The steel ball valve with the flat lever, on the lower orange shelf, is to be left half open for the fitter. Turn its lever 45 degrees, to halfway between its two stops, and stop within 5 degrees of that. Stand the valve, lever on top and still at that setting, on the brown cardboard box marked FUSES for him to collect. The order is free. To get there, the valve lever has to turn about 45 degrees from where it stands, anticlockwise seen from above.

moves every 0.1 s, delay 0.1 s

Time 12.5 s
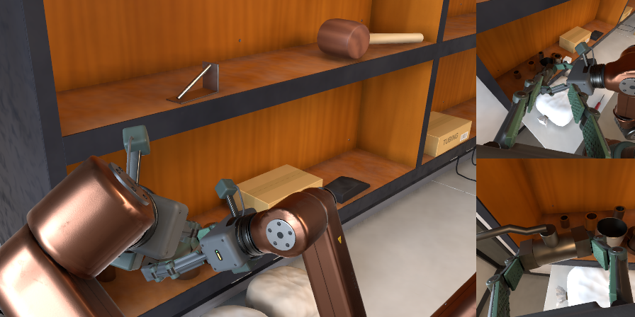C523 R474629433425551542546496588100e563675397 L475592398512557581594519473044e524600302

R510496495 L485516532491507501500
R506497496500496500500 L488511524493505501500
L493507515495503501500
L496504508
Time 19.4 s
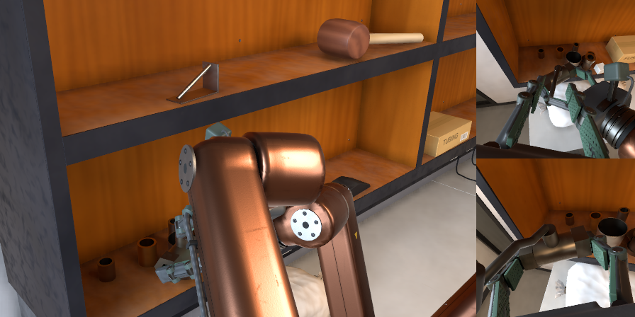C523 R477628432422551537540496591100e564676398 L489597407461566565590512541049e524597288

R517500535500508500500 L535472451503483498509
R522502547500511500500 L537474447503482497500e508479465
R525502555500512501500 L538474445503483497510e509479468
R528502561499514501500e501504513 L539474445502483497500
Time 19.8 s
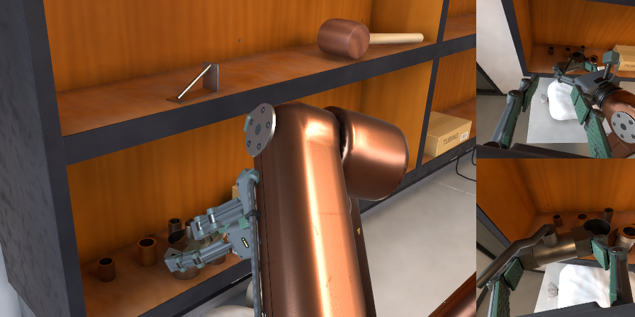C523 R482629444426551543548496587100e564677402 L499588391451564559581508558063e526591277

R528502563499514501500e500501506 L539474446502483497510
R529502563499515500500e498500508 L539474446502482497500
R529502562500515500500e498501515 L538475446502482497509
R529502563500515500500e497501519 L535477450502484497500e520463470
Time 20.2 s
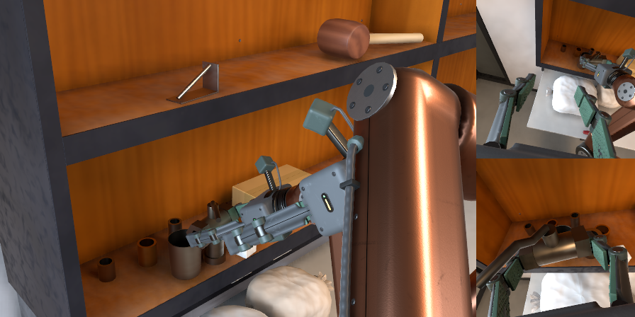C523 R491630464433551553561497579100e564678406 L511580374442564551569504572077e530583268

R529502563500515500500e494497510 L531480456502486498504e523462470
R529502564500515500500e493496510 L524484465501489498500e524464471
R529502562500515500500 L518488474501492498500e522470476
R529503562500515500500 L510493484e516479484
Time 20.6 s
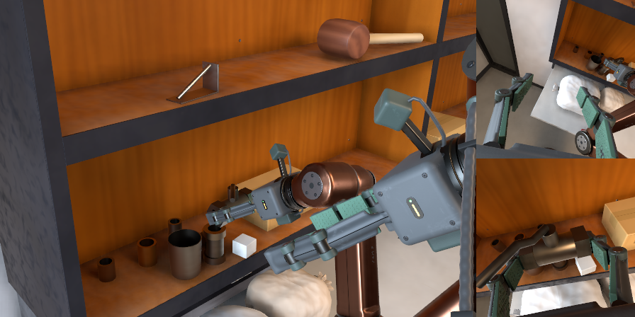C523 R501632484442552563573498568100e562677410 L521574360436564544557501582083e537572258

R529503563500514500500 Le509488492
R529503563499514501500 L502498498
R529502563500514501500
R529502562500515501500
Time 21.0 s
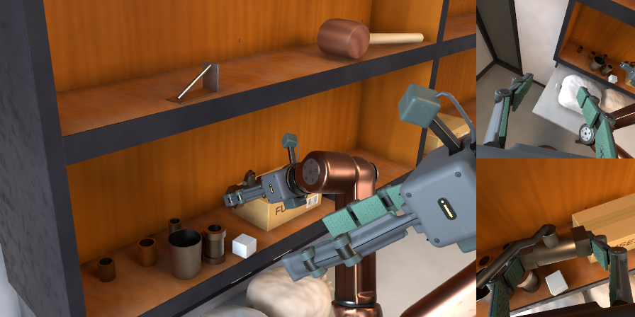C523 R510633504453552571583498556100e561676420 L522573358436564542555500583083e539569256

R529502561500515500500
R529502562500515500500
R528502561500514500500
R526501557500513501500
